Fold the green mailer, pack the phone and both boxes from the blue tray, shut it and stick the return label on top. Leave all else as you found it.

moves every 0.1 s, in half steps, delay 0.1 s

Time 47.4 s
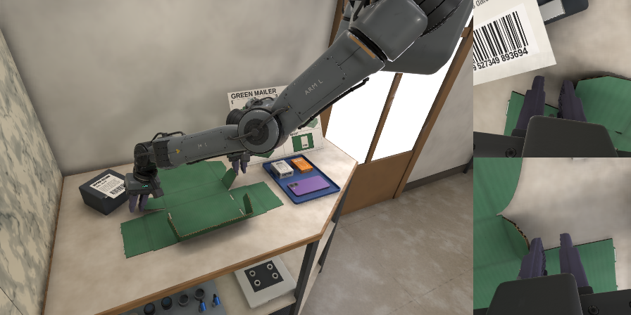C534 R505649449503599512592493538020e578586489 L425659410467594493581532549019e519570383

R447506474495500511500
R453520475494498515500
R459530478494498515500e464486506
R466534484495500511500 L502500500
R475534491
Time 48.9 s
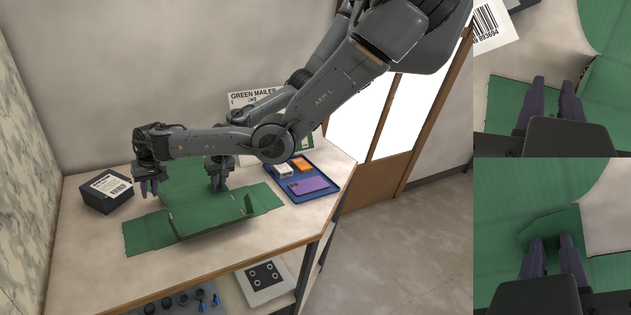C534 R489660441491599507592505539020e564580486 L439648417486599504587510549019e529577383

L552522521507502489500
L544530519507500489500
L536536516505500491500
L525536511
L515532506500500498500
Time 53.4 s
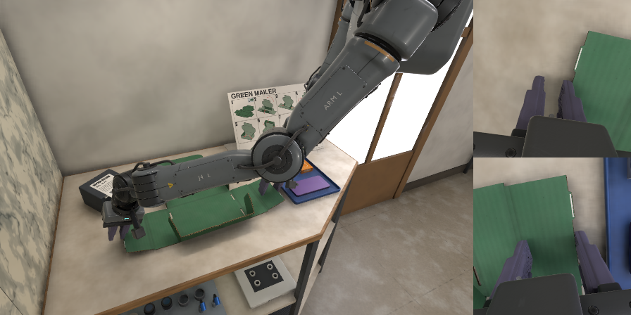C534 R534655434483597519591508540051e585588502 L420654380462592507581530550019e524573364

R485458494 L515466508508504483500e490496505
R485460494 L515466506508504485500
R489474495 L510478503505502489500
L504494502
hold
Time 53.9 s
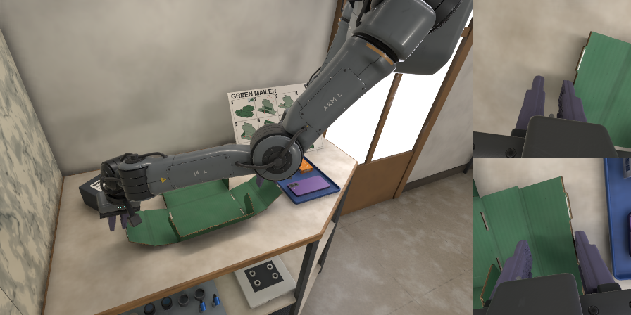C534 R531647432483597519592508539050e585588501 L423646381472595512585518550019e522572365

hold
R487480495 L511480507502500498500
R475460493 L523462512503500494500
R464450486498500498500 L534454516501502492500
R458448480494500499500 L540452520499502490500
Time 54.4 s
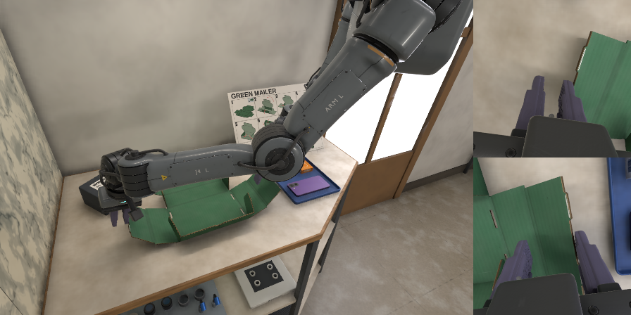C534 R527641431483597519592508539051e583588497 L427641383475596513585515550019e525574366

R455452479492500499500 L545458521497500490500
R453460479492500497500 L547464523495500490500
R453468477494500497500 L547470523495502490500
R455476479494500499500 L542478520497502490500
R468486485 L530488513497500494500
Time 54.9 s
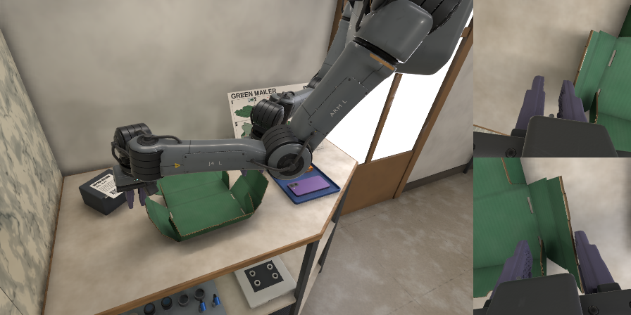C534 R515630425486598512592508539050e579586487 L439630389483598510587510548020e531579377

R489496495
R523510510502500502500 L479510492502500502500
R551524525506500503500 L450524479505500506500
R562540530510500503500 L440536470507498509500
R559542528510498503500 L442540470505498512540
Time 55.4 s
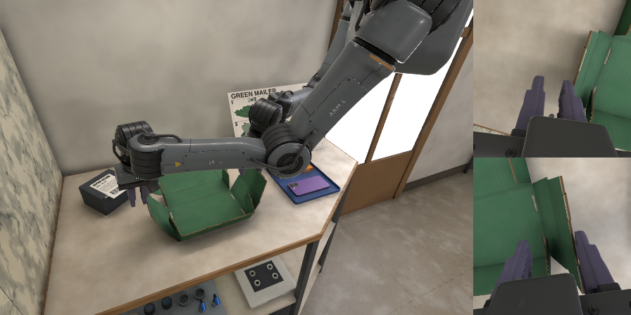C534 R519633428485598514592509539050e582587493 L434633387482598511587511549019e527576370

R540516520506486501500 L457510478489504513540
R517488512502476498500 L475474489477508511540
R504484504500482498500 L488474499483506506540e509506507
L494490499494502503540e519516524
L502502500500500502540e521518528
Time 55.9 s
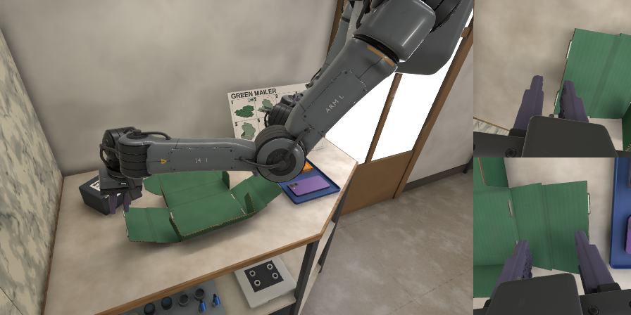C534 R526634431482597516586508551050e585588499 L426633383474597503587522544036e526575368

L500500500500500500540e519514526
L498500500500500500536e515512527
L500500500e515510525
Le513508523
Le509506523
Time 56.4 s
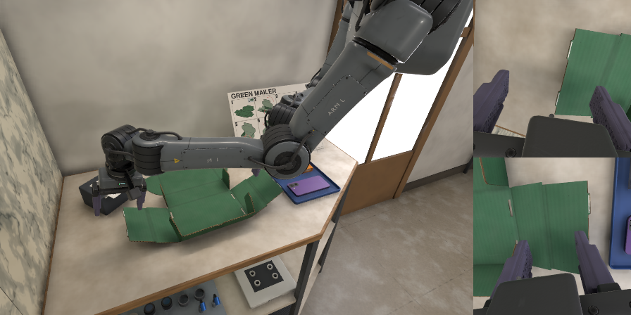C534 R527634431482597516586507551050e585588498 L427633383474597503587522544094e530578375

R500498502500498500516 L502500502498502500500e510506521
R501490506500486498500 L520496502494514499500e519510508
R499482508502472498500 L540494502490528497500
R495484509502468496500 L550498501491534495500
R487490511502468496500e517504492 L553502502493534493500
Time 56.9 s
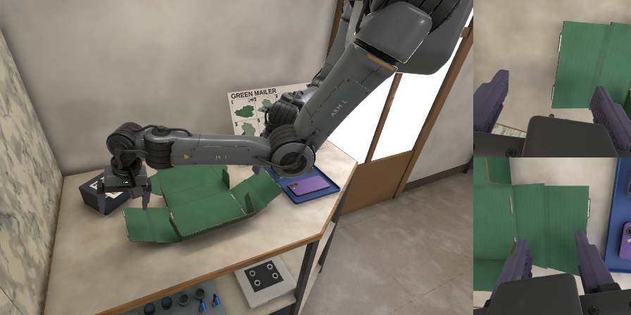C534 R526632432481597514578506562055e587589499 L433632384476597502593522530094e537582378

R481494512500468498500 L555502502495532492500
R477500513500468498500 L555502502495532492500
R475504515502470496500 L555502504495534490500
R473504515502470496500 L555502502495534490500
R471504515502468496500 L553504502495534492500
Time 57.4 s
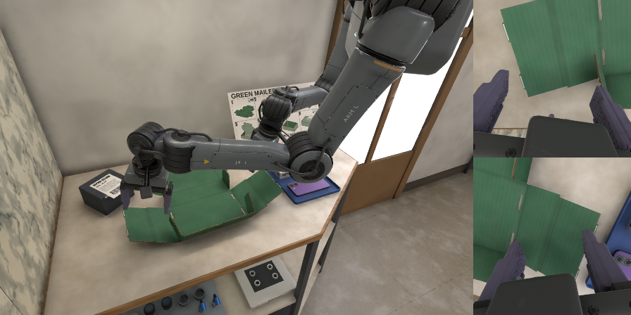C534 R521631436482598509556503583066e590589497 L448632384484599504599516497094e546586380

R471504515500468498500 L555506504495534492500
R471504513500468498500 L555506506495534492500
R473504515502468496500 L551506507495534492500
R473504515502468496500 L551510509495534490500
R473506513500470498500 L553512508493532491500
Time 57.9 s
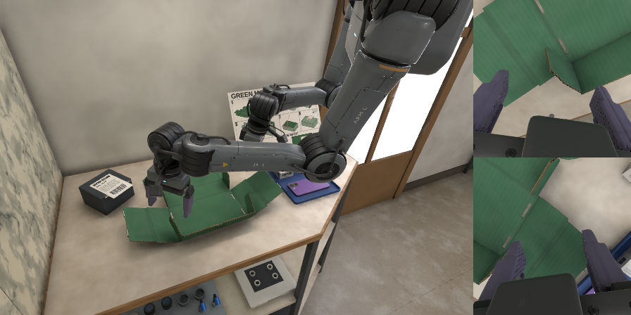C534 R513633440483598504527501596066e590589493 L463634386492600503593508464094e555588384

R473508513500470498500 L553512510495532492500
R473508513502468498500 L551512511495534492500
R473510511502468496500 L549514509495534492500
R473512509500470496500 L547518509495534492500
R475512507500470498500 L539528508495534492500
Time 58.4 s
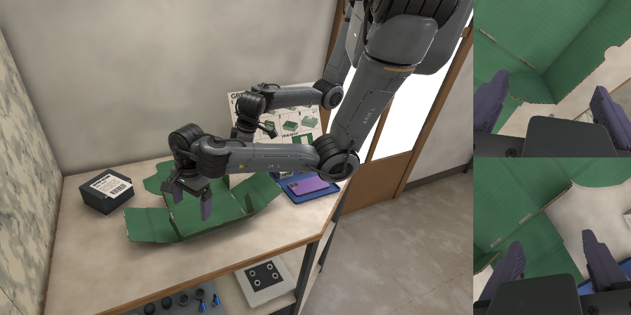C534 R505635444486599500497500600066e586588490 L477637388500600499577500436094e565589386

R475514509502468498500 L531540505497534494500
R475516507502468496500 L516554502498534496500
R474518505500468496500 L506564501500534498500
R474518505500468498500 L502568500500532498500
R479516506502472498500 L502562500500528500500
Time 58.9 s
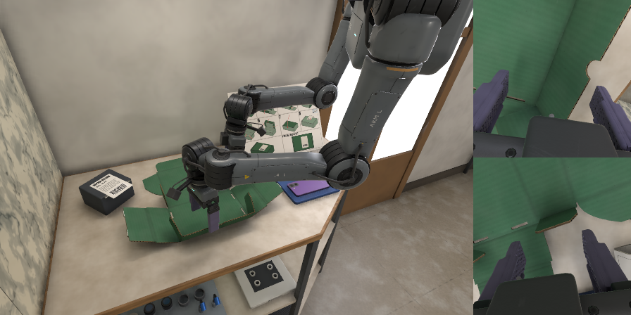C534 R498640445489599496467500594066e578586489 L483651389503600496552495415094e565590376

R488510503502484498500 L500536500500516500500
R496502500
hold
hold
hold
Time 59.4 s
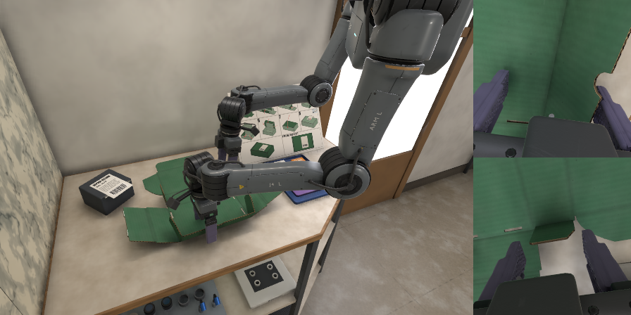C534 R496641446491599496457500590066e576585489 L483658390502600495543494410094e563590372

R500500502500502500500 L498500502500502500500 B500500502
R501500508 L497500508 B500500505
R501500512500504500500 L495500513500504500500 B500500508
R502500516500506500500 L492500519500504500500 B500500511
R502502520500506500500 L490500523500506500500e495500507 B500500513
R505502524500506500500 L491500525500506500500e495500507 B500500516
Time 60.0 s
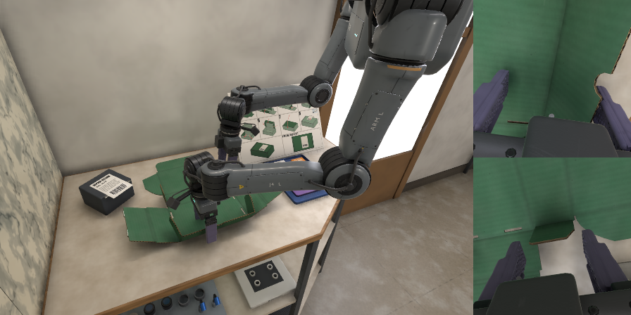C534 R496641446491599496458500591066e576586489 L482658390502600495543494410094e563589371

R505500528500506500500 L491500529500506500500e488498505 B500500518
R503500528500508500500 L489500531500508500500e482496504 B500500520
R503500528500508500500 L486500534500510500500 B500500521
R503500530500508500500 L488500536500508500500 B500500522
R505500532500508500500 L488500536502508502500 B500500522
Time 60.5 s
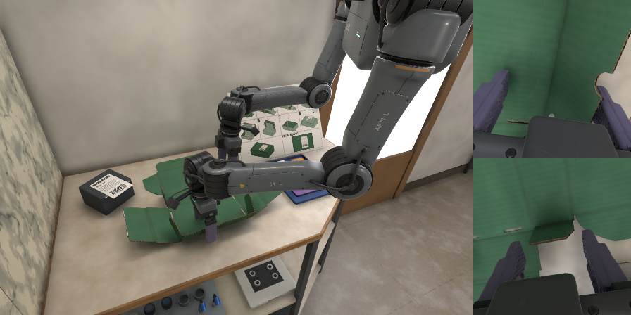C534 R496641446491599496457500590066e575587489 L482658390503600495542494410094e564588370

R505500532500510500500 L488500536502510500500 B500500522
R505500530500510500500 L488500536500510500500 B500500521
R501500530500508500500 L488498534500508500500 B500500520
R503500528500506500500 L489500529500506500500 B500500519
R505500524500506500500 L489500527500506500500 B500500517
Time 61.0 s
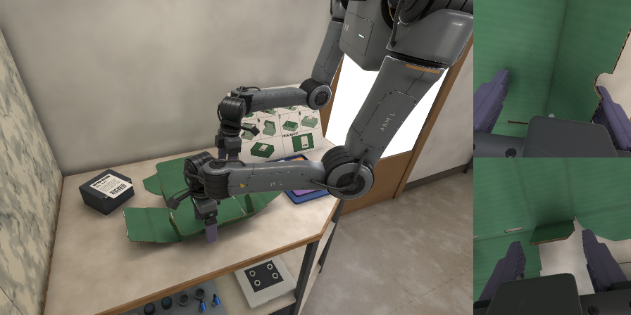C534 R496642446491599496458500591066e575588489 L483658389503600495542495410094e564587369

R502500520500506500500 L492500523500506500500 B500500514
R502500516500504500500 L492500521 B500500512
R501500512500504500500 L494500515500504500500 B500500509
R501500508 L497500510 B500500506
B500500503
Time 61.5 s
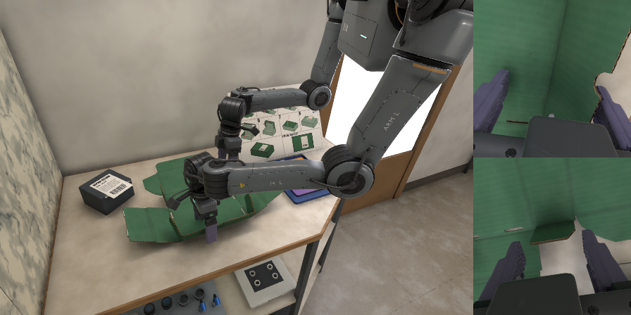C534 R496642446491599495457500590066e575589489 L483658389502600495542495410094e563587369

R500500502
hold
hold
L500502500
L502510502
L502518504
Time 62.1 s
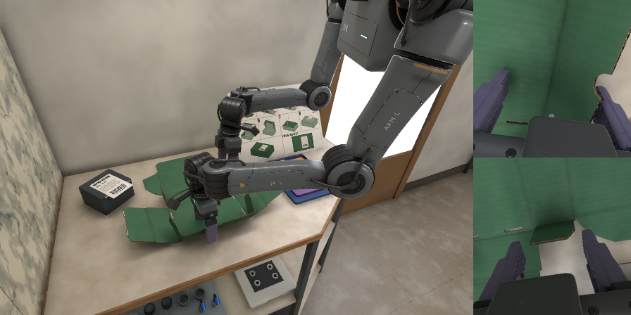C534 R496641446491599495457500590066e575589489 L483659390502600495543495410094e563586368

L502520504
L500516500500498500481
L500512498
L500514500500500500464
L499514506
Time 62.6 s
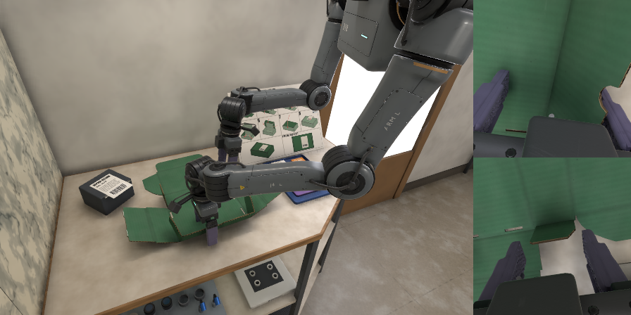C534 R496642446491599495457500590066e575589489 L482661391501600497542497410081e563586368

L499514508496498498469
L499514508
L501514508
L499514510
L497514512
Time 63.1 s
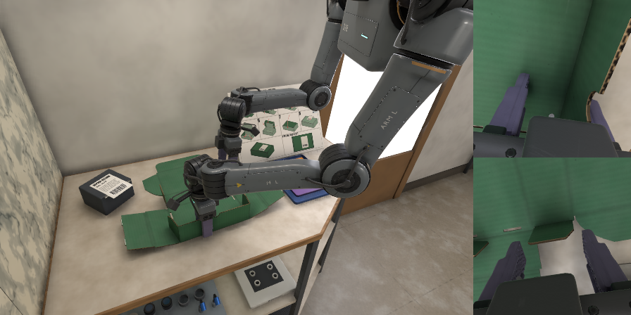C534 R496642445491599495457500590066e575589489 L481662394501600497543497410050e561586369

hold
L503514508
hold
hold
R498520504
R497536506
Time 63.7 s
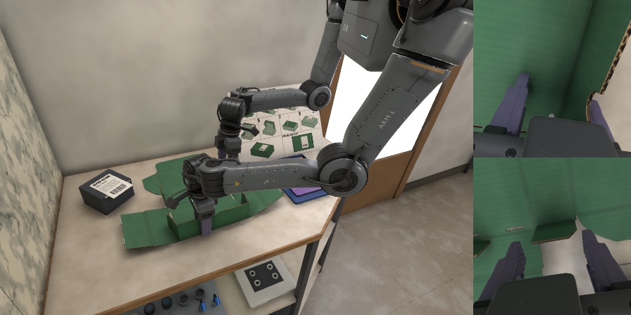C534 R496642445490599495457500590066e574589491 L480662394501600497543497410050e560585369

R500532504
R505518493
R505512491
R505508493
R508502495
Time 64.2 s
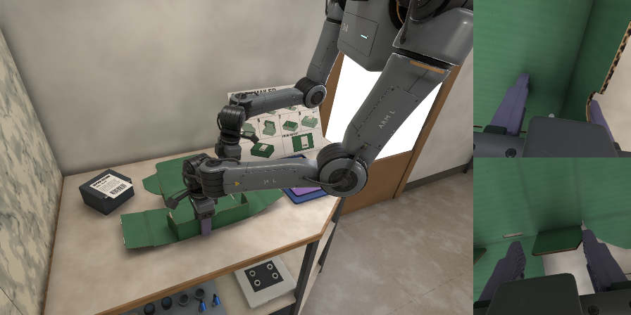C534 R496649444490599496457500590066e572588495 L480662394501600497543497410050e560585369

R509498489
R510494485
R512488481
R517488474
R519490470
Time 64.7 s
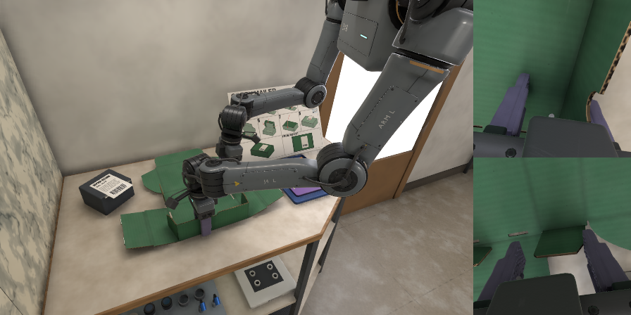C534 R497646442490599497458499591067e573589493 L480662394501600497543497410050e560585369

R520492464
R524494459
R528500457
R528506457
R526510457491500495500
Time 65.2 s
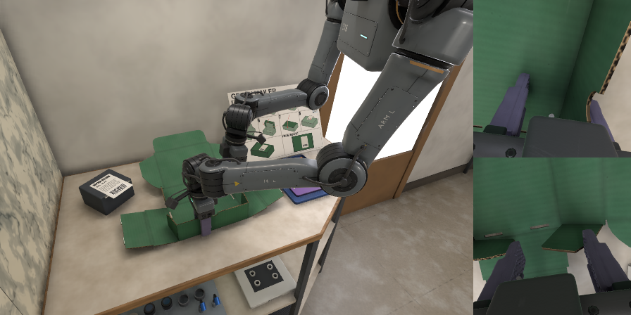C534 R501642433489599497457498590067e573588489 L480662394501600497543497410050e560585369

R524514463485500492500
R518514478
hold
hold
hold
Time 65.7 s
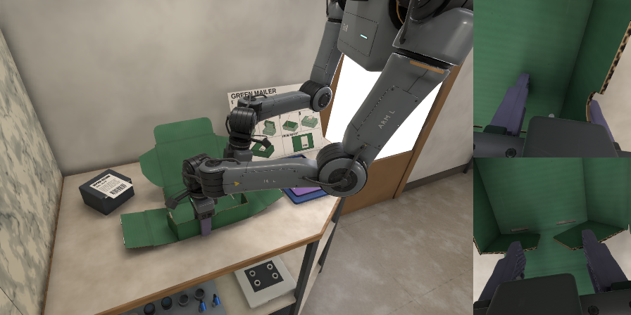C534 R504642426492599492457504590066e575588486 L480662394501600497543497410050e560585369

R515516486
R521518472
R521522470
R518522476
R514520484
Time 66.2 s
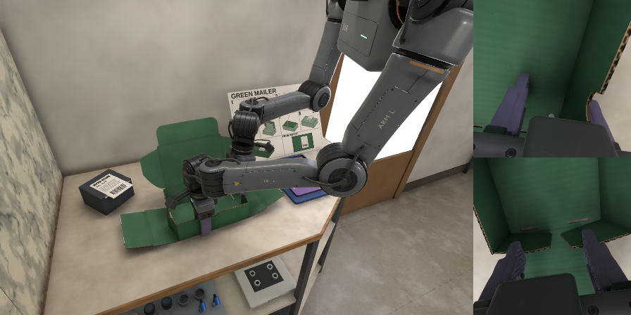C534 R507644420492599492457504590066e573588486 L480662394501600497543497410050e560585369

R511518489496502498500
R508518495
R506516501498500498500 L507512505496500498510
R506516503 L504508502
R506516503 L504496498
